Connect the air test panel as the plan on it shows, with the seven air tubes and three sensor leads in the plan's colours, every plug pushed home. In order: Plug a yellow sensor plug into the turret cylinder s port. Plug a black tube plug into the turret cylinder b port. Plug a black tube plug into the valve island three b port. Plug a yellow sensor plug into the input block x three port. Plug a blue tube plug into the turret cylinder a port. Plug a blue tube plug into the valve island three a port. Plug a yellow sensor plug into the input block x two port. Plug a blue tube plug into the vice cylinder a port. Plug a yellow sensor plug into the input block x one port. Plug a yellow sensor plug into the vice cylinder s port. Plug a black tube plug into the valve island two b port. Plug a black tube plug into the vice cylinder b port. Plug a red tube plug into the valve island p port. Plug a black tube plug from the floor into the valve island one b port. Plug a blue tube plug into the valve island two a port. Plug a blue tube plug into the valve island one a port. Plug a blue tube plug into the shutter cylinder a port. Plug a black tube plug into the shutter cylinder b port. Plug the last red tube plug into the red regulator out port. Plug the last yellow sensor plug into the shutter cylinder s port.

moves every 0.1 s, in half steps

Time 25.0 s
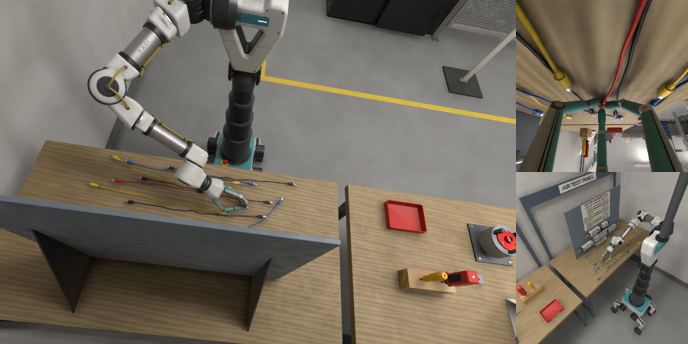C562 R520787352572568486549463579011t500491699i504510697m487507699e410678401

hold
hold
hold
hold
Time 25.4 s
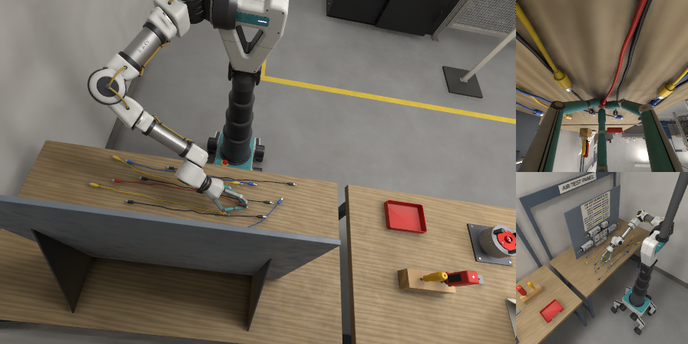C562 R520787352572568486549463579011t500491699i504510697m487507699e410678401

hold
hold
hold
Rt500512496i491489495
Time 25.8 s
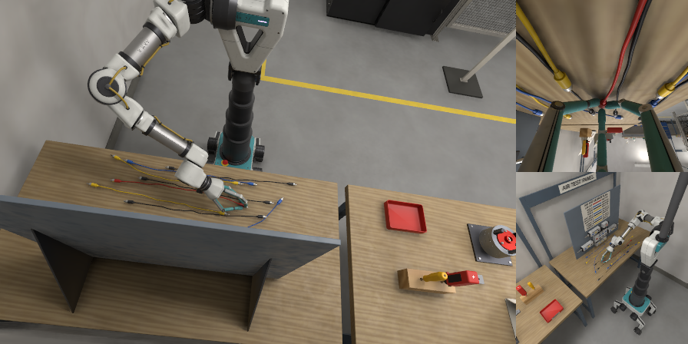C562 R520787352572568486549463579011t500491699i504510697m487507699e410678401

Rt500504499i498494499
Rt500499500i501500500m499500500
Rt500499500i502500500m499501500
Rt500498500i502500500m498501500
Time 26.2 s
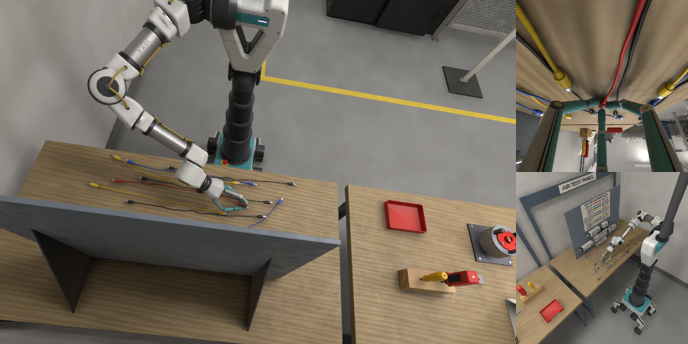C562 R520787352572568486549463579014t500489700i505512697m486508699e410678401

Rt500498500i502500500m497502500
Rt500493499i506501500m495503500
Rt500488499i511501501m494504500
Rt500488500i510500502
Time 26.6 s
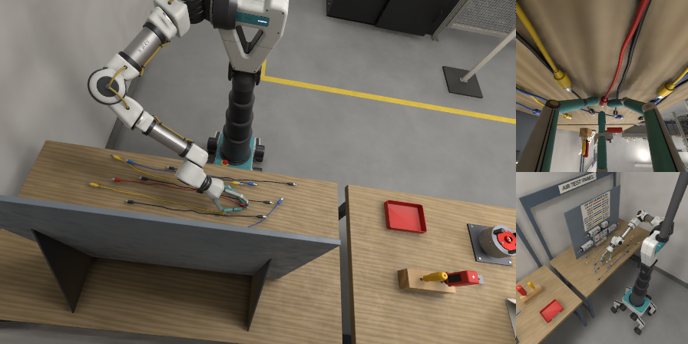C562 R520787352572568486549463579022t500485699i510512698m482510699e410678401

R504498505t500489501m499500501
Ri503499500m501499500
Ri502499500m502499500
R504498505t500493502
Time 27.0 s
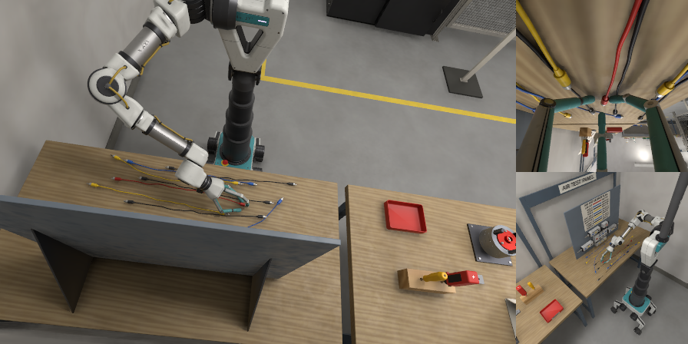C562 R520786352572568486549464579032t500478698i519512699m480511699e410677401

R504484505e488502510
R512466505500496500500e484500511
R539452506500486500500t500497501e505494495
R575444508500472500500t500505500
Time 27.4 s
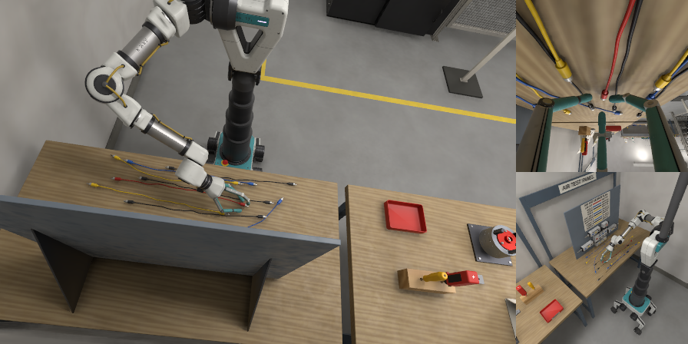C562 R521783352572568487549463579036t500471700i519511699m481511699e409677402

R605444510501462502500t500506499
R618450514501456502500t500505499
R625456514500454500500e588528458
R625466514500456500500e600528457
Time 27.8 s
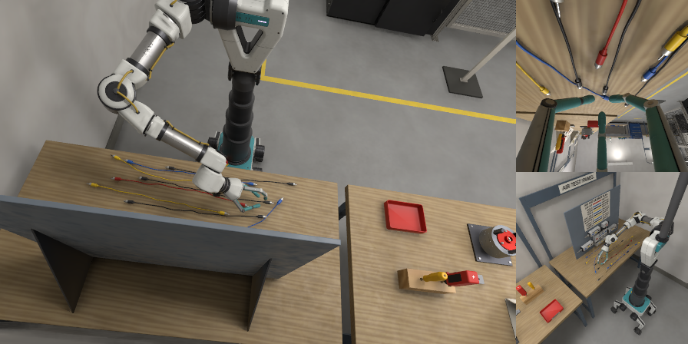C562 R540774355573568506527464589032t500477699i519511699m481511699e421680395

R613486511500462500500e604532462
R595508512500472500500e594534473
R565520509500484500500e569532487
R539522506500492500500
